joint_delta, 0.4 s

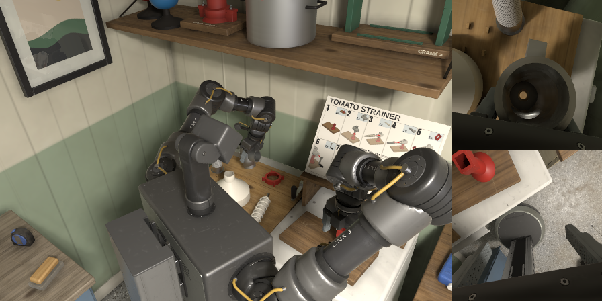R joints 146 23 -123 132 -50 33 -163, 376 -171 275, 0 1 -100, 0 -100 -1, 110. L joints 111 40 -134 80 -80 10 51, 539 509 103, -13 32 -94, 95 30 -2, 56. Torso joints 731. Base. Camera -235 -622 1076, 42 71 -56, 84 -54 -6

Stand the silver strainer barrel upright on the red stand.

R500498499500499500501500 L542544579680529552635490
